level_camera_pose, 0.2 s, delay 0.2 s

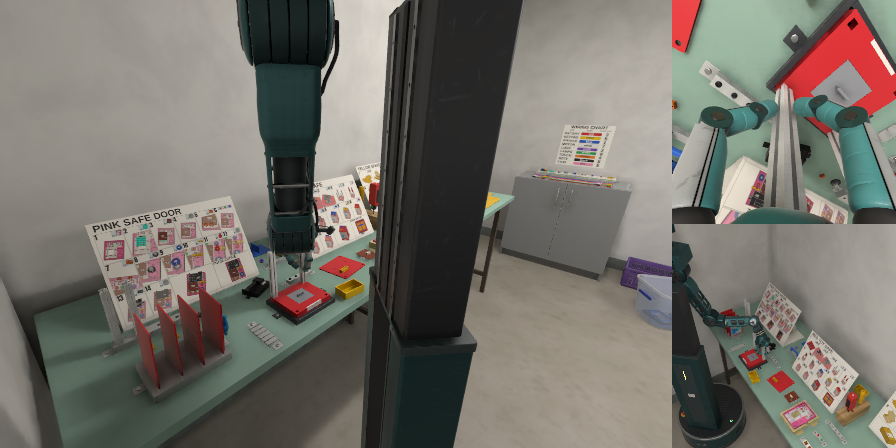R -104 468 877, -1 100 0, -50 0 -87, 20, tips 0 -16 152, 17 10 153, -17 10 152. Base. Camera 559, 0 35 94, 100 -1 0
R474617469499600500450500413020t500500500i500500500m500500500 B500500500

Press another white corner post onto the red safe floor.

R474614469499600500450500413035t500490501i505503500m494503500
